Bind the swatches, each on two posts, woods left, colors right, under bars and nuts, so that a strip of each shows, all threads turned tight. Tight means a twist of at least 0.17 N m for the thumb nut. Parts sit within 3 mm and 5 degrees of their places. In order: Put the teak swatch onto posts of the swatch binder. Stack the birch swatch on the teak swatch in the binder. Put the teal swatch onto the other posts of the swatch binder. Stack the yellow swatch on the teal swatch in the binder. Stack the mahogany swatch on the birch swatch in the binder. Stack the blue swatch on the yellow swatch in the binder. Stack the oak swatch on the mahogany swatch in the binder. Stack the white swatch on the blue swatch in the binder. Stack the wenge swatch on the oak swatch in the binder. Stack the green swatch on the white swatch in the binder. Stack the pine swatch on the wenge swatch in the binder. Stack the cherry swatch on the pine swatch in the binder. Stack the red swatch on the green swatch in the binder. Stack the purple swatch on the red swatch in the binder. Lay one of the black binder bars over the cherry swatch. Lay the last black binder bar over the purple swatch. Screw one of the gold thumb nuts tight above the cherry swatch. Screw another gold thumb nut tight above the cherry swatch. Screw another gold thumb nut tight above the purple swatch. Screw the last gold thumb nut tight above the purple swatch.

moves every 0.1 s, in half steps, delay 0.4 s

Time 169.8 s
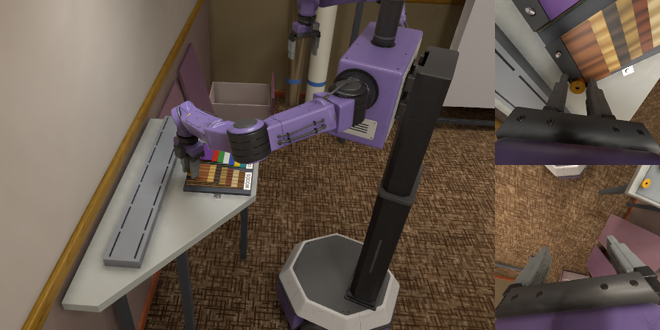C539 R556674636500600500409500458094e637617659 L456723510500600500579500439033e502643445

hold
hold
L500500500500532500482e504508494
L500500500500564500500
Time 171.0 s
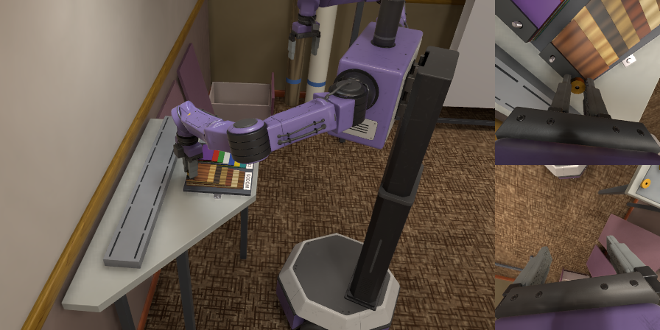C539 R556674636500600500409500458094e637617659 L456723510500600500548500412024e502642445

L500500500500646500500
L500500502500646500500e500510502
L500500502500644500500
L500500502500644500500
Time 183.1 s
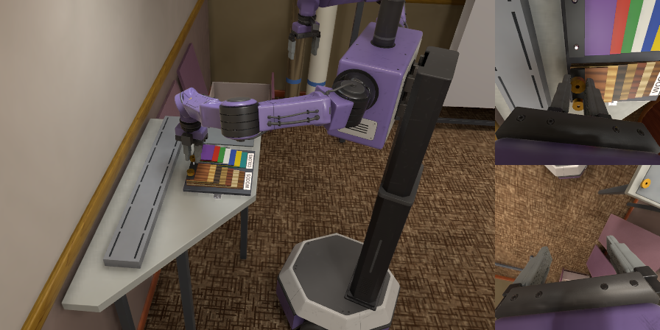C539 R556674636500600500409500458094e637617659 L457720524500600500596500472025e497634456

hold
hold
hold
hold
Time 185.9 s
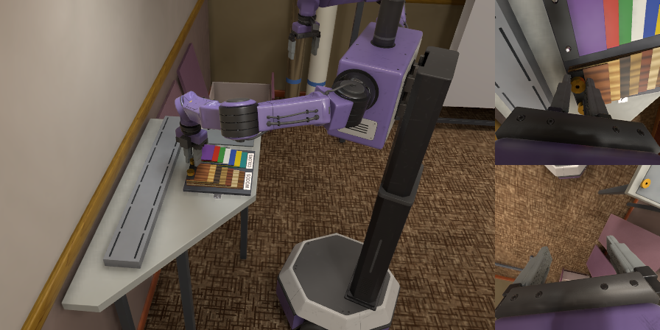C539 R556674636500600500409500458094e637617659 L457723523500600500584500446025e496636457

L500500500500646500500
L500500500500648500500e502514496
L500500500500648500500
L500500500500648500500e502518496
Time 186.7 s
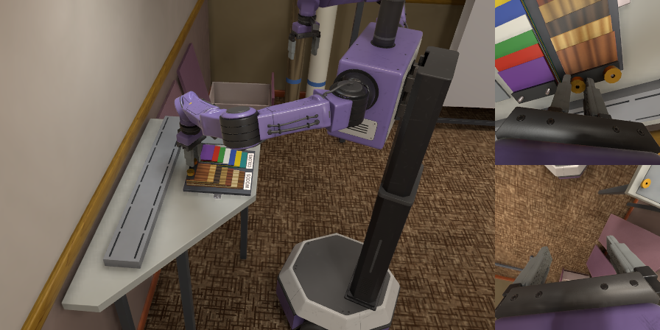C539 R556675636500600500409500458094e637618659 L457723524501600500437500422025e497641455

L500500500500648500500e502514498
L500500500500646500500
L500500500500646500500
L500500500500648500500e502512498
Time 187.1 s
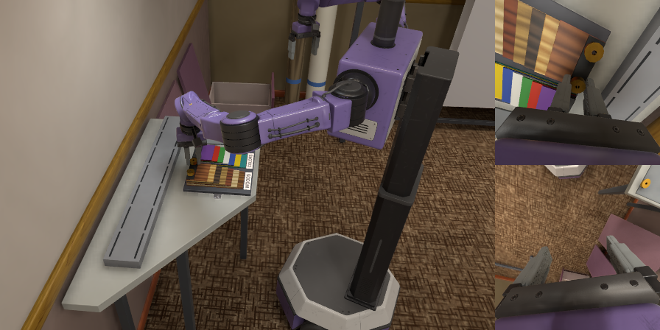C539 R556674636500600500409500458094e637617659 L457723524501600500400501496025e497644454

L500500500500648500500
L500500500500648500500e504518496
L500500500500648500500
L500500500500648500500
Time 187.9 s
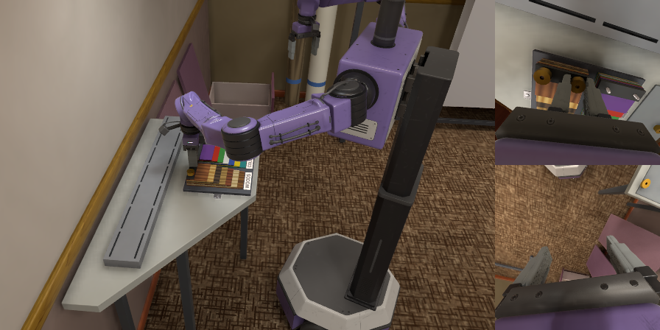C539 R556674636500600500409500458094e637617659 L457723524500600500509500600025e498648453

L498500500500536500508
L498500500500470500500
L498500500500410500500
L500500500500378500500e498494502
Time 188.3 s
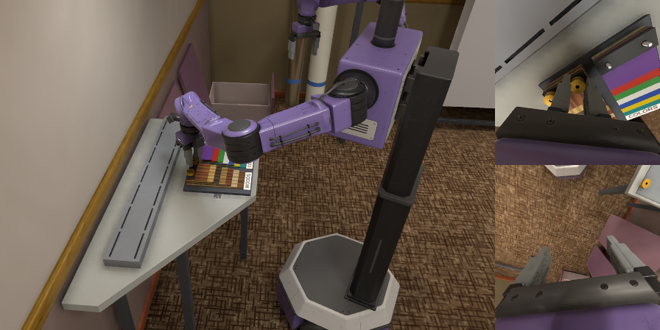C539 R556674636500600500409500458094e637617659 L457723524501600500580500560025e499649453

L500500500500362500500
L502500500500356500500
L502500500500354502500e498488500
L502500500500354502500
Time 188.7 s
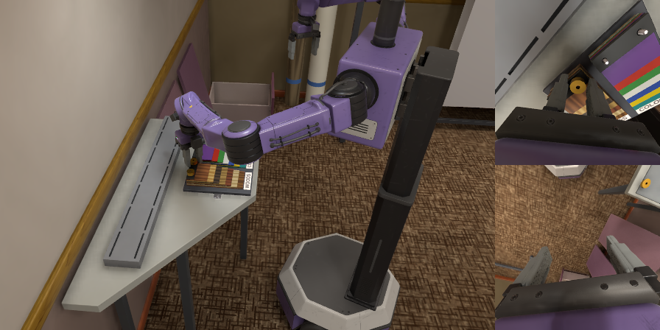C539 R556674636500600500409500458094e637617659 L457723524501600500580500560033e499649453

L500500500500354500500
L498498500500354500500e498490502
L500500500500354500500
L500500500500356500500
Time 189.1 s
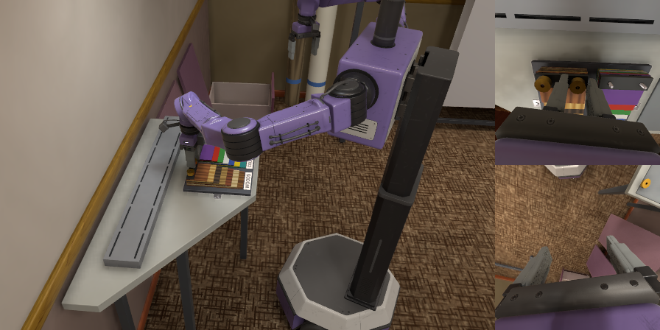C539 R556674636500600500409500458094e637617659 L457723524501600500511500599033e498648454

L500500500500356500500e498486502
L500500500500356500500
L500500500500354500500e498492504
L500500500500354500500
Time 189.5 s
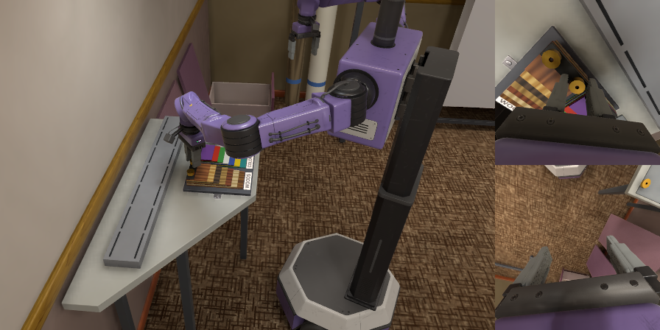C539 R556674636500600500409500458094e637617659 L457723524500600500433500574033e498646454

L500500498500354500500e498494504
L500500500500354500500
L500498500500354500500
L500500500500354500500e498486504
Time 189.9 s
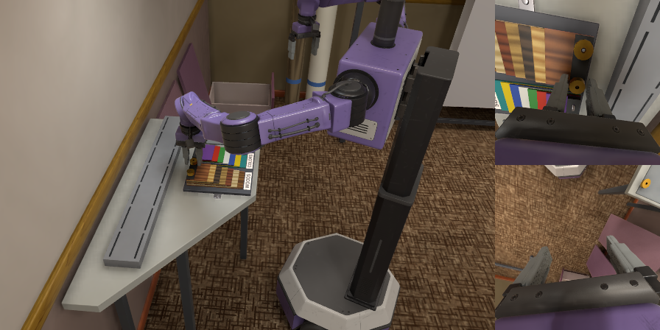C539 R556674636500600500409500458094e637617659 L457723524500600500400500500033e497643454

L500500500500356500500
L502500500500356500500
L500498500500356500500e498488506
L502498500500354500500
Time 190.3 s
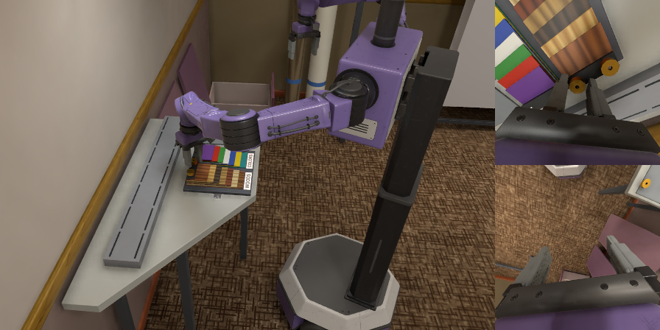C539 R556674636500600500409500458094e637617659 L457723524500600500427500432033e497641455

L500500500500354500500
L500500500500358500500e498486506
L500500500500374500500
L500500500500398500500
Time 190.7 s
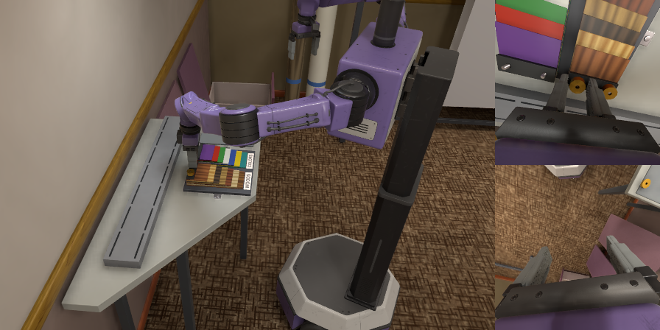C539 R556674636500600500409500458094e637617659 L457723524500600500512500401033e497639456

L500500500500434502500
hold
hold
hold
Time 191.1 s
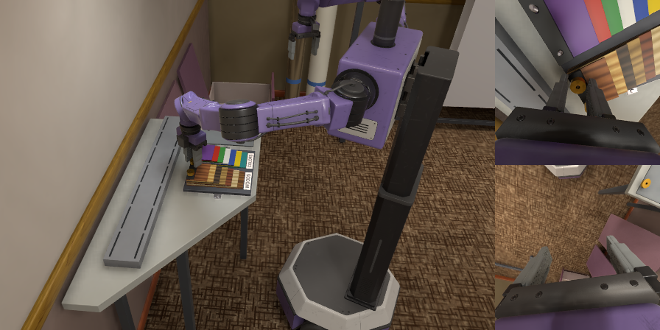C539 R556675636500600500409500458094e637617659 L457723524501600500581499441033e496636457

hold
L500498498500532500482e500512496
L500498498500564500500
L500500500500602500500
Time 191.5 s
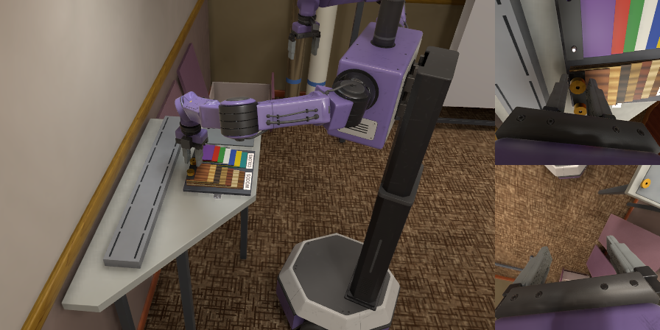C539 R556674636500600500409500458094e637617659 L457723524500600500594500466033e496635457

L500500500500626500500e500514494
L500500500500640498500
L500500500500644498500e504520494
L500500500500644498500
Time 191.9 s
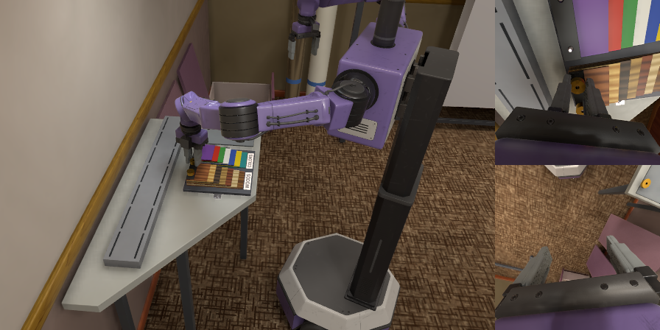C539 R556675636500600500409500458094e637617659 L457723524500600500588500453024e496636457

L498500500500644500500
L498500500500646500500e502516496
L498500500500646500500
L498500500500646500500
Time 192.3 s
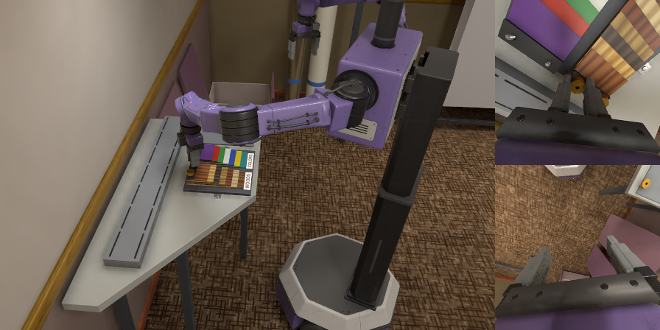C539 R556674636500600500409500458094e637618659 L457723524500600500532500405024e497638456

L498500500500644500500e502516496
L500500500500646500500
L500500500500646500500
L500500500500646500500e502518498
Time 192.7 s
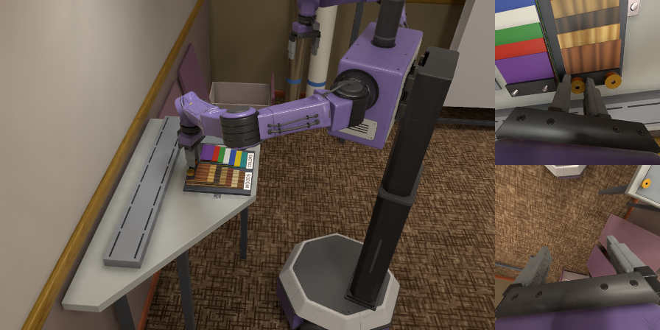C539 R556675636500600500409500458094e637617659 L457723524500600500451500413024e497641455

L500500500500644500500
L500500500500644500500
L500500500500646500500e502512498
L500500500500646500500
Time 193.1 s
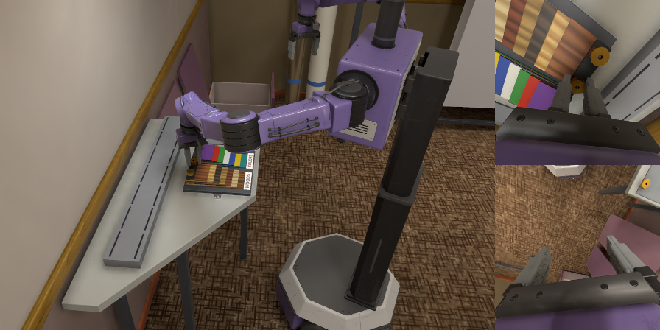C539 R556674636500600500409500458094e637618659 L457723524500600500402500479024e497643454

L500500500500646500500e502514498
L500500500500646500500
L500500500500646500500e502516500
L500500500500646500500
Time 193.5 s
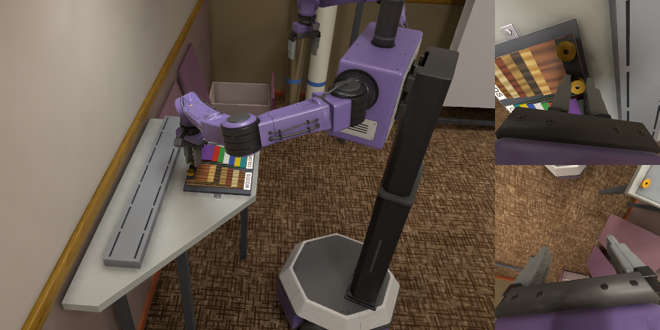C539 R556674636500600500409500458094e637617659 L457723524500600500419500558024e498645454

L500500500500644500500
L500500500500644500500e502514500
L500500500500642500500
L500500500500626500500
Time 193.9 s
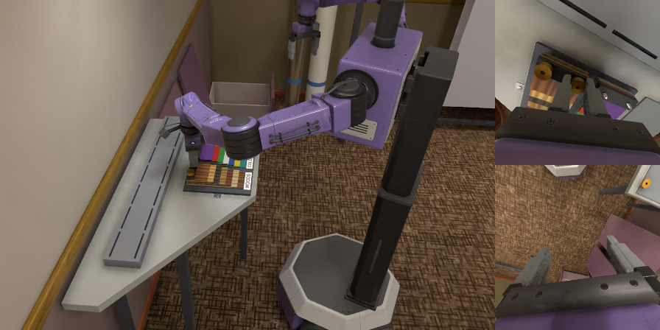C539 R556674636500600500409500458094e637618659 L457723524500600500490500600024e498647453

L500500500500598500510
L500500500500534500509e500506502
L500500500500470500500
L500500500500412500500
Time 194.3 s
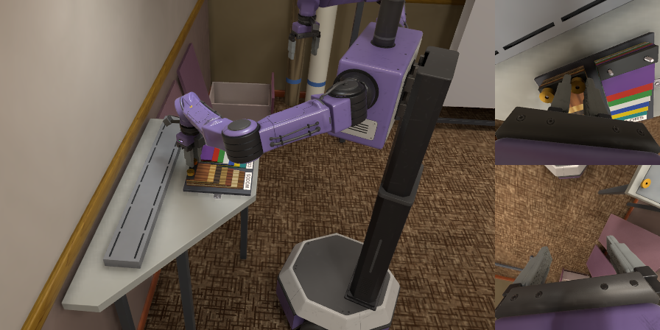C539 R556675636500600500409500458094e637617659 L457723524500600500567499574024e499649453

L500500500500378500500e498492502
L500500500500362500500
L500500500500356500500e498492502
L500500500500354500500
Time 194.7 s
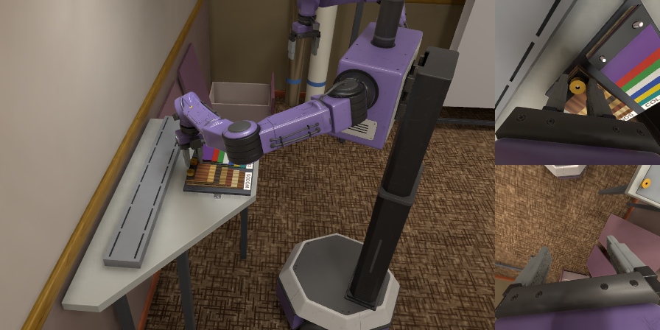C539 R556674636500600500409500458094e637617659 L457723524501600500587499549033e499650453

L500498500500354500500e498492502
L502500500498354500500
L500498500500356500500
L500500500500354500500e498490502
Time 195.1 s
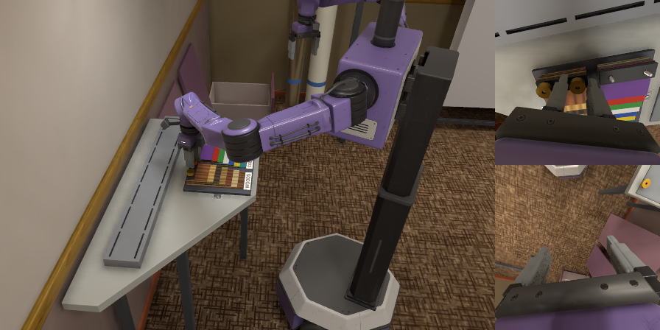C539 R556674636500600500409500458094e637617659 L457723524500600500532500595033e498648453

L500500500500354500500
L500500498500354500500
L500500500500356500500e498486502
L500500500500356500500
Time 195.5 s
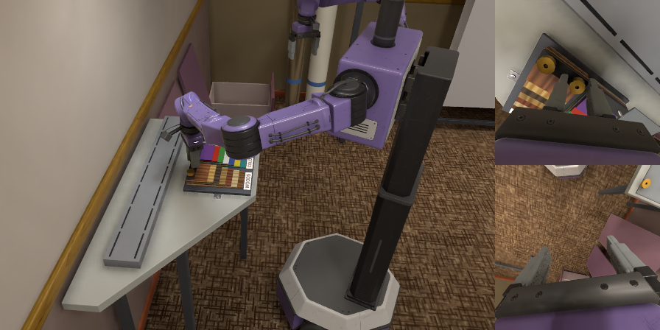C539 R556674636500600500409500458094e637617659 L457723524500600500450500587033e498646454

L502500500500356500500e498494504
L500498500500354500500
L500500500500354500500
L500500500500354500500e498490504
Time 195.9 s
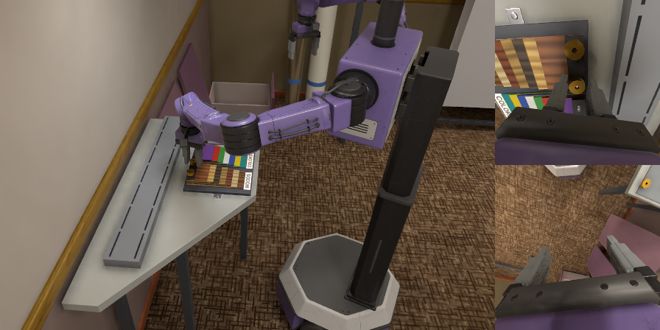C539 R556674636500600500409500458094e637617659 L457723524500600500402500520033e498644454

L500500500500354500500
L500500500500354500500
L500498500500354500500e498484504
L500500498500356500500
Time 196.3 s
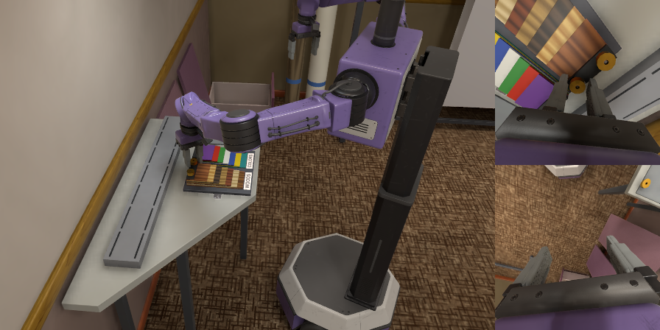C539 R556674636500600500409500458094e637617659 L457723524500600500420500441033e497642455

L502500500500356500500e498490506
L500500500500356500500
L500500500500358500500
L500500500500374500500e498486506
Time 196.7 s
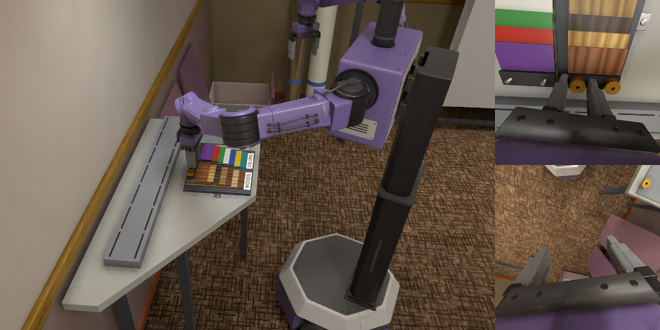C539 R556674636500600500409500458094e637617659 L457723524500600500491500400033e497640456

L500498500500396500500
L500498500500434500500
hold
hold
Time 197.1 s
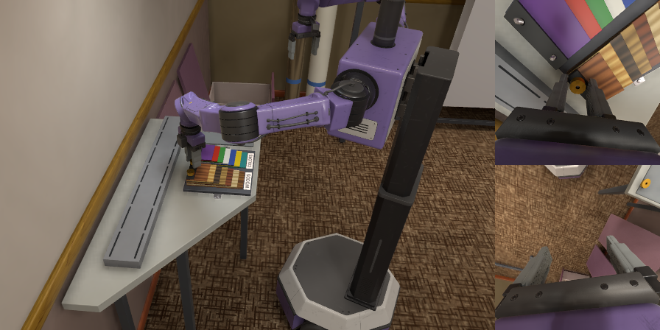C539 R556674636500600500409500458094e637617659 L457724524501600500568499427033e496637457

hold
hold
L500500500500530500481
L500500500500564500500e502512492
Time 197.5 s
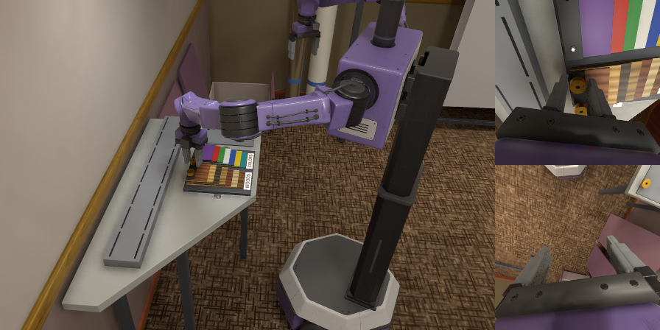C539 R556674636500600500409500458094e637617659 L457723524501600500594499466033e496635457

L500500500500602500500
L500500500502626500500
Re498500500 L500500500502640500500e502516492
L500500500502644500500
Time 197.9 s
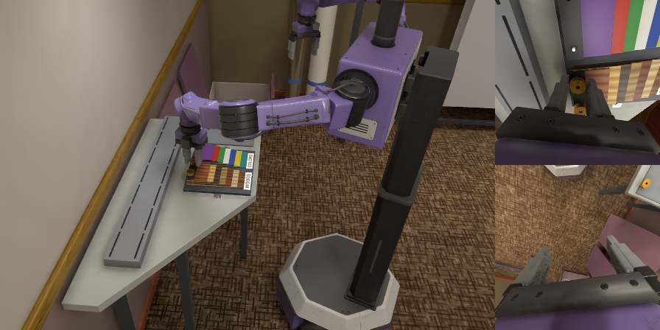C539 R556674636500600500409500458094e637617659 L457723524501600500593499463024e496635457

L500500500502644500500e504520490
L500500500502644500500
L500500500502646500500e502516494
L500500500502646500500
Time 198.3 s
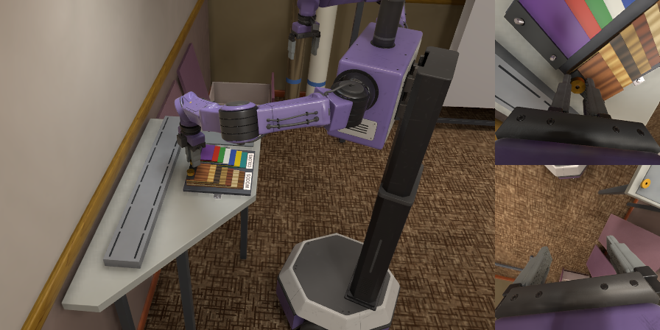C539 R556674636500600500409500458094e637617659 L457723524501600500551499414024e496638456

L500500500500646500500e502518496
L500500500500644498500
L500500500500646498500
L500500500500646498500e502518498
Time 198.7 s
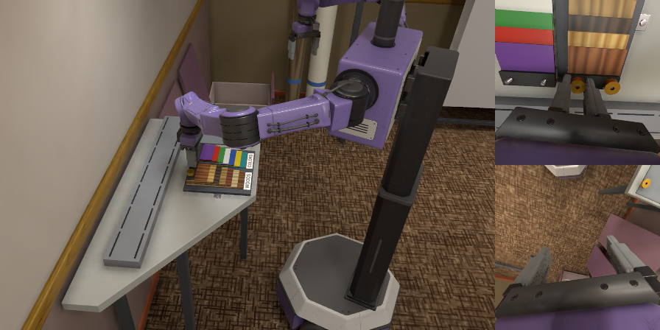C539 R556674636500600500409500458094e637617659 L457723524500600500471500404024e497640455

L500502500500646498500
L500502500500644498500
L500502500500646498500e502512498
L500502500500646498500
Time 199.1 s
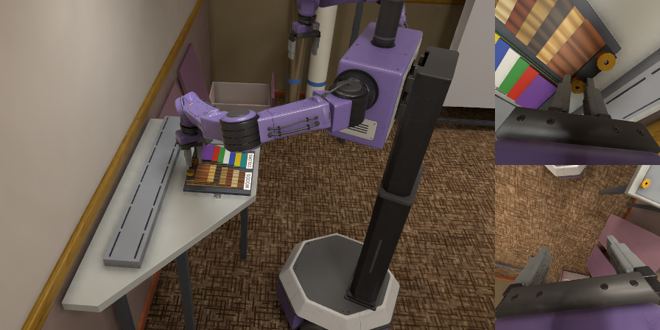C539 R556674636500600500409500458094e637617659 L457723524500600500409500459024e497642455

L500502500500646498500e502518500
L500502500500646498500
L500502500500644500500
L500502500500644500500e502516500
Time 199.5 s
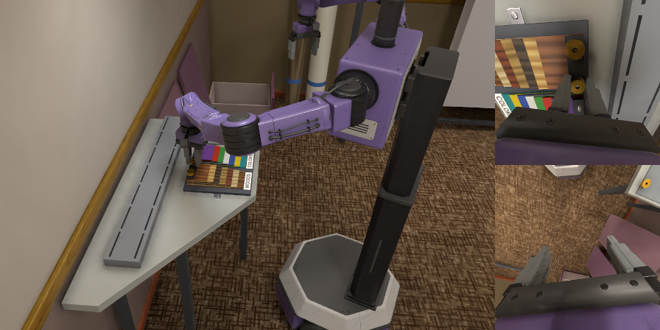C539 R556674636500600500409500458094e637618659 L457723524500600500408500540024e498645454

L500500500500646500500
L500500500500646500500
L500500500500646500500e502512500
L500500500500642500500
